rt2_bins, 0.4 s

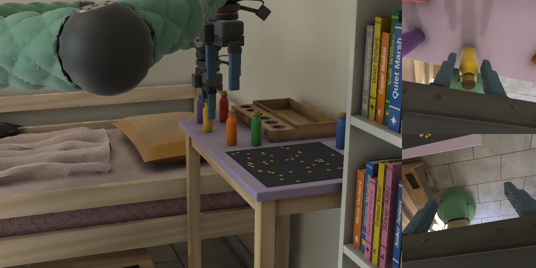R 663 -330 1016, 0 0 -100, 0 -100 0, 110. L 797 96 835, 0 0 -100, -6 -100 0, 42. Base. Camera 194 -1469 1249, 33 90 -27, 94 -35 -1

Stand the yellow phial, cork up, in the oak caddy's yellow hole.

0 128 128 128 128 128 128 0 128 128 131 128 128 128 210 128 128 128
